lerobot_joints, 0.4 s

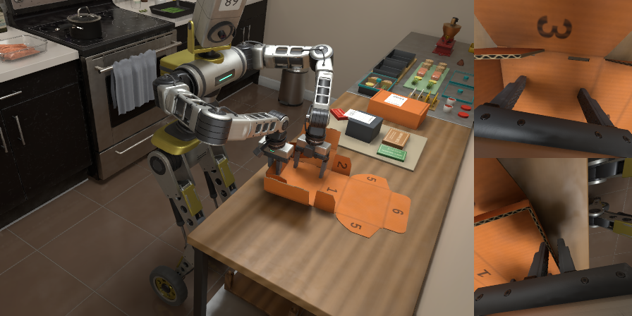R joints 97 29 -108 114 -91 65 -7, 370 -44 885, 2 15 -99, -100 -2 -3, 17. L joints 101 20 -118 92 -80 66 -21, 450 69 865, 0 0 -100, 100 2 0, 90. Torso joints 389. Base. Camera 843 -1086 1684, -43 71 -56, 83 56 7
{"right_j1.pos": 97.4, "right_j2.pos": 28.6, "right_j3.pos": -108.4, "right_j4.pos": 113.9, "right_j5.pos": -90.5, "right_j6.pos": 65.2, "right_j7.pos": -6.7, "right_grip.pos": 15, "left_j1.pos": 100.7, "left_j2.pos": 19.9, "left_j3.pos": -117.7, "left_j4.pos": 92.3, "left_j5.pos": -79.9, "left_j6.pos": 65.8, "left_j7.pos": -21.2, "left_grip.pos": 82, "t1.pos": 389.3, "forward.pos": 0.0, "left.pos": 0.0, "turn_left.pos": 0.0}

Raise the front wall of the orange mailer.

{"right_j1.pos": 94.4, "right_j2.pos": 27.7, "right_j3.pos": -110.5, "right_j4.pos": 113.5, "right_j5.pos": -93.1, "right_j6.pos": 63.6, "right_j7.pos": -5.3, "right_grip.pos": 0, "left_j1.pos": 100.0, "left_j2.pos": 19.8, "left_j3.pos": -118.2, "left_j4.pos": 92.5, "left_j5.pos": -80.6, "left_j6.pos": 64.9, "left_j7.pos": -20.9, "left_grip.pos": 83, "t1.pos": 387.7, "forward.pos": -0.2, "left.pos": 0.0, "turn_left.pos": 0.0}
